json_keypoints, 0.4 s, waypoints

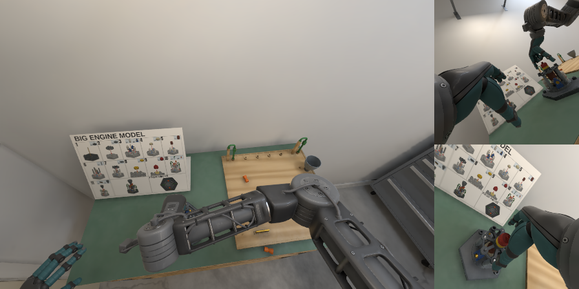R 405 108 152, 1 0 -100, 100 -7 1, 70, tips 15 -12 123, 16 103 125, 6 43 75, -10 40 66. L 299 376 150, 64 -42 -64, -55 34 -76, 96, tips 15 12 123, 21 -106 124, 4 -106 125, -13 -107 122. Base. Camera 235 -9 720, 62 -8 -78, -12 -99 0
{"right": {"points": [403.9, 107.4, 271.8, 359.7, 110.7, 151.5, 449.4, 104.7, 152.0], "thumb": [15.3, -11.8, 123.1], "index": [15.6, 102.9, 124.7], "middle": [6.3, 43.2, 74.9], "ring": [-9.9, 40.0, 66.3]}, "left": {"points": [222.2, 426.7, 227.2, 266.9, 395.8, 105.5, 330.3, 356.1, 194.1], "thumb": [15.1, 12.0, 123.1], "index": [21.1, -105.7, 124.2], "middle": [4.0, -106.2, 125.3], "ring": [-12.5, -106.9, 121.5]}, "base": [0.0, 0.0, 0.000]}

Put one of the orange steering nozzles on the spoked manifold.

{"right": {"points": [405.8, 105.9, 277.9, 372.9, 108.3, 157.8, 439.8, 103.9, 158.1], "thumb": [15.4, 4.9, 124.7], "index": [15.5, 89.1, 125.5], "middle": [6.4, 43.1, 74.7], "ring": [-9.9, 39.8, 66.3]}, "left": {"points": [222.4, 426.4, 227.3, 267.1, 395.4, 105.6, 330.5, 355.8, 194.3]}}
